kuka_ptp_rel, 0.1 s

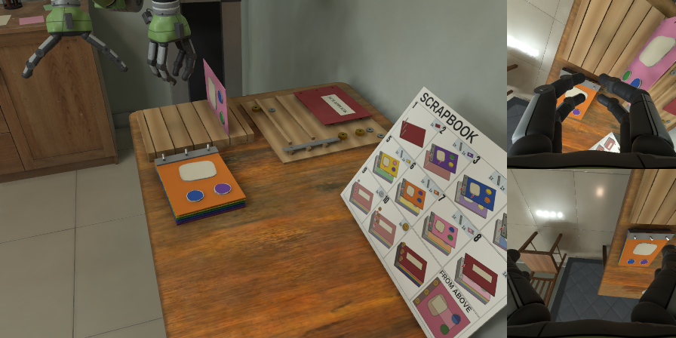R joints 17 -26 73 78 56 -134 -69, 497 -301 241, 34 0 -94, -23 97 -9, 126, tips 18 -101 127, 18 101 130, -18 102 128, -18 -103 128. L joints -37 -1 84 23 49 -133 34, 461 -87 216, 1 0 -100, -61 79 0, 18, tips 18 17 147, 18 -17 147, -18 -17 147, -18 17 147. Torso joints 737. Base. Camera 1462 -30 654, -80 11 -59, 14 99 0

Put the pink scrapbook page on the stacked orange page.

R: PTP_REL {A1 -0.05, A2 -0.06, A3 0.03, A4 0.05, A5 -0.02, A6 -0.02, A7 0.05}
L: PTP_REL {A1 0.02, A2 -0.10, A3 0.09, A4 0.04, A5 0.02, A6 -0.01, A7 -0.01}
L: GRIP(17.9)
SET_base({forward -0.5, left 0.4, turn_left 0.24})
